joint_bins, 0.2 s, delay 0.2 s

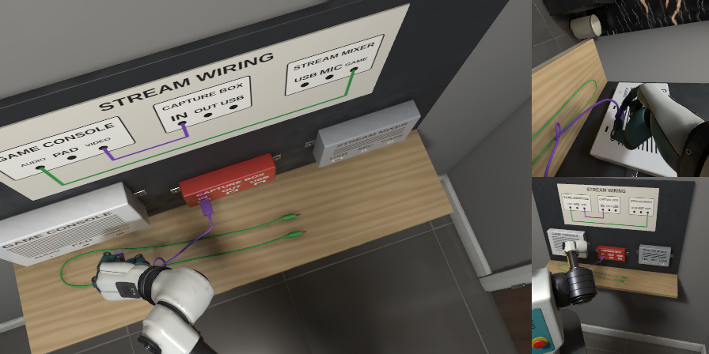R joints 37 1 78 22 -61 -77, 695 -205 1015, 63 -28 -73, 47 88 6, 8, tips 19 30 107, 18 62 108, 6 46 62, -10 43 55, -22 42 50. Torso joints 434. Base. Camera 394 -281 2037, 19 -22 -96, -76 -65 0

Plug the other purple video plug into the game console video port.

137 129 100 125 138 116 0 128 128 128 128 128 128 128 128 128 128 128 128 128 128 128 128 128 128 128
